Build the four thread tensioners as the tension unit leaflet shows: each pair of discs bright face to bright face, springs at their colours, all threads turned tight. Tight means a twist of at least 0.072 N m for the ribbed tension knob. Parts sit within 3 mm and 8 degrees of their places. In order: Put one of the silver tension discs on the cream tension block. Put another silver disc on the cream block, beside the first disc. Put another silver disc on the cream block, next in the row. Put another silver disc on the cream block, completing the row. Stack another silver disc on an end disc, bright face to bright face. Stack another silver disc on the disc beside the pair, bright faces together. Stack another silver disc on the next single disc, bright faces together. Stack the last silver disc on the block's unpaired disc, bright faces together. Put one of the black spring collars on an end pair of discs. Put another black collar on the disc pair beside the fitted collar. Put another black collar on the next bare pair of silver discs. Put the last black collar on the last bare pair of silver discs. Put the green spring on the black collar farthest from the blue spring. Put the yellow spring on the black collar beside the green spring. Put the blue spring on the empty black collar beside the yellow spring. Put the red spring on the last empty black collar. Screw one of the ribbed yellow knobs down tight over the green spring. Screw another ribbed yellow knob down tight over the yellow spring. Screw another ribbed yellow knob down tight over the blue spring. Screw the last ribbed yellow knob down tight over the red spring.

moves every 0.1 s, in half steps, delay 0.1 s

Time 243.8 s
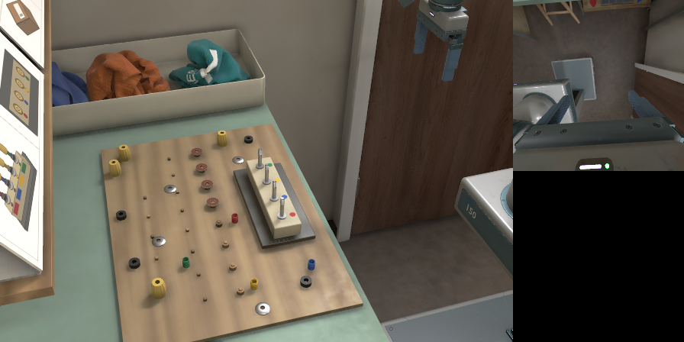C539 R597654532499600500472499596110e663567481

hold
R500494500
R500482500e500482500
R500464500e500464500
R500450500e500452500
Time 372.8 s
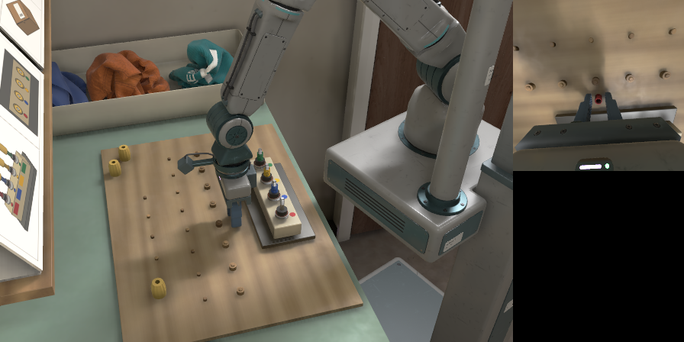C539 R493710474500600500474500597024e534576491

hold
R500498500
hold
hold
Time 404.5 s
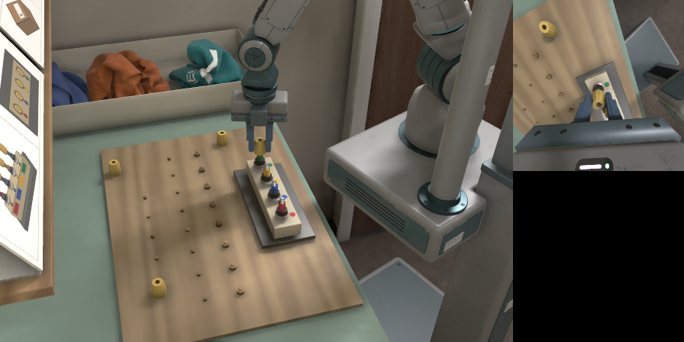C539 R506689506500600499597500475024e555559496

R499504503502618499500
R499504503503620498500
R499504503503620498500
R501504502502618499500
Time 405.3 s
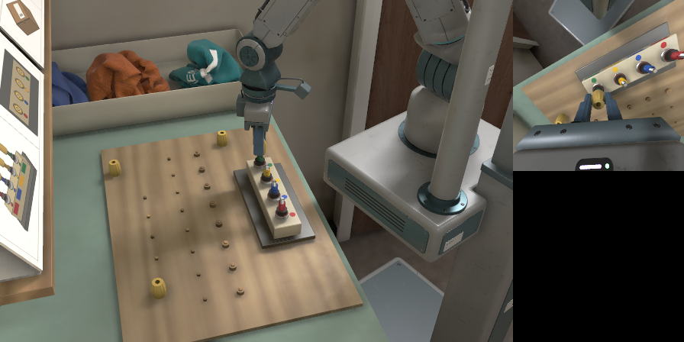C539 R506689506500600499472499404024e555564478

R499504503502532499510e496522457
R499504503502512499509
hold
hold
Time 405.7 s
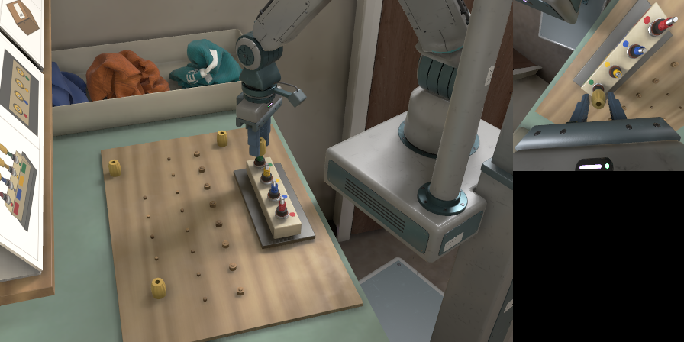C539 R506689507500600499453499412033e554566473

hold
hold
R500500500500458500500e501500497
R502500499500416500500
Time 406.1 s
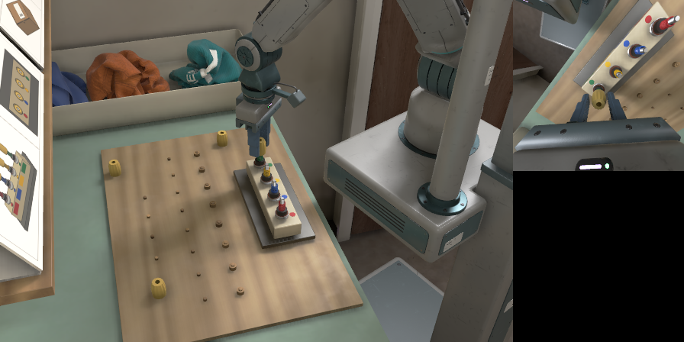C539 R506689507500600500461500408033e554567473

R502500499500390500500
R501498502498386501500
R501498502498382501500
R500500500498382501500
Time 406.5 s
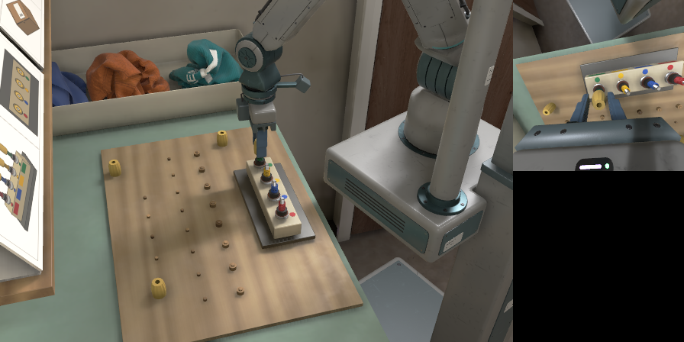C539 R506689507500600500528500404033e555564478

R500500500497382499500
R500500500499382498500
R500500500500382500500
R502500499498382501500
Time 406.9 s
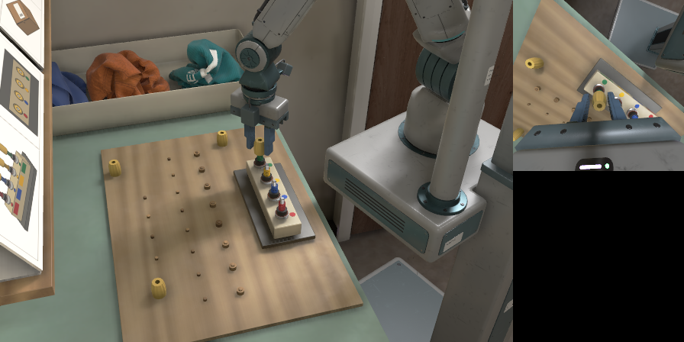C539 R506689507500600500590500456033e555561488

R501498502498382501500
R501498502497382499500
R500500500497384499500
R499500498498384501500
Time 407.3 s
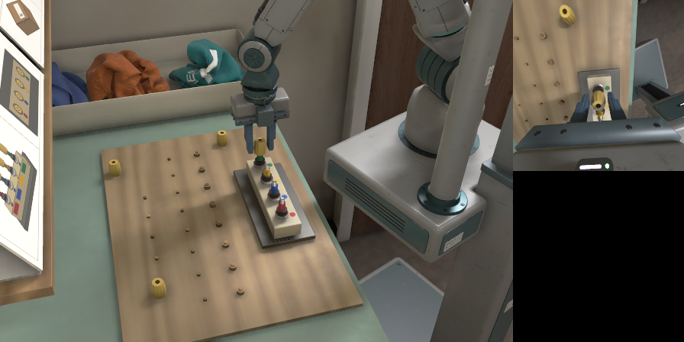C539 R506689507500600500589500545033e555559498

R500500500498382501500
R502500499500382500500
R500500500500382500500
R500500500498382501500
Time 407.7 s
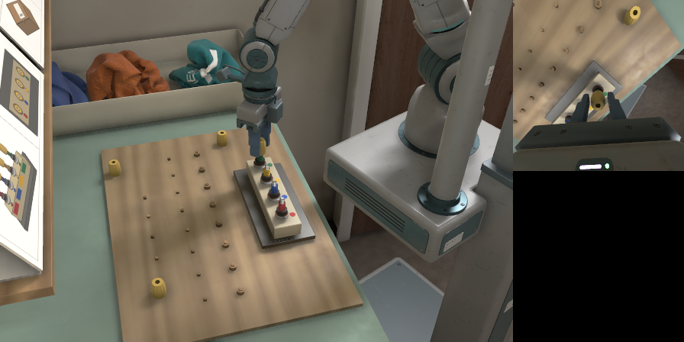C539 R506689507500600500537500593033e555558503

R500500500497382499500
R501500502498382501500e498500526
R500500500500382500500
R502500499500382500500
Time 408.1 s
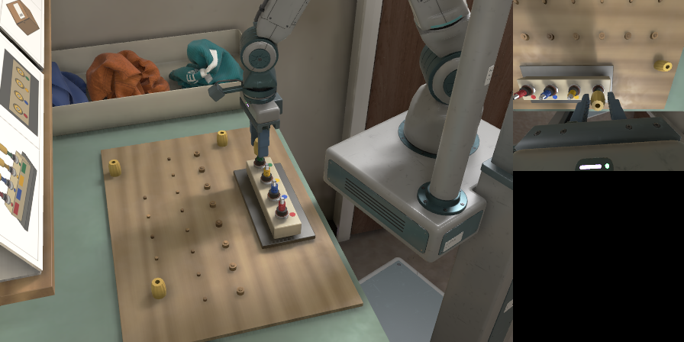C539 R506689507500600500447500585033e555558510

R500500500498382501500
R500500500498384501500
R502498499498384501500
R502498499498382501500
